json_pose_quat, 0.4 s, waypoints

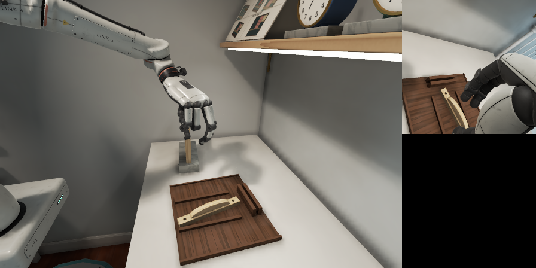R 648 83 1021, -3 -12 -99, 66 -75 7, 46, tips 21 33 177, 34 100 178, 9 100 178, -14 57 94, -30 55 85. Base. Camera 539 -476 1291, 20 88 -42, 97 -23 -2
{"arm": {"position": [0.648, 0.083, 1.021], "rotation": [0.049, 0.933, 0.354, -0.037], "gripper": 0.046, "thumb": [0.021, 0.033, 0.177], "index": [0.034, 0.100, 0.178], "middle": [0.009, 0.100, 0.178], "ring": [-0.014, 0.057, 0.094], "little": [-0.030, 0.055, 0.085]}, "base": [0.000, 0.000, 0.000]}

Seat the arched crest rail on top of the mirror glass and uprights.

{"arm": {"position": [0.667, -0.030, 0.918], "rotation": [0.067, 0.990, 0.126, -0.013]}}
